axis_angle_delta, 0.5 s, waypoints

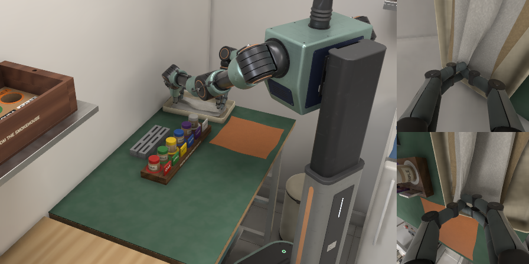R 569 -22 51, -24 38 -89, 48 -75 -45, 0, tips 0 -4 142, 12 6 145, -12 4 145. L 744 80 51, 46 -44 -77, -45 63 -63, 0, tips 0 6 143, 12 -1 145, -12 -5 145. Base. Camera -898 1148 1106, 68 -49 -54, -58 -82 2

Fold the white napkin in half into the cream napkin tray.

right position: 0.2 -0.1 0.2; thumb: 0.0 1.6 -0.9; index: 0.0 -1.5 -0.7; middle: 0.0 -1.2 -0.6
left position: 0.1 -0.1 0.2; rotation: -0.52 -0.86 0.00 0.3; thumb: 0.0 -1.3 -0.8; index: 0.0 1.1 -0.6; middle: 0.0 1.4 -0.7
base: 0.0 0.0 0.0
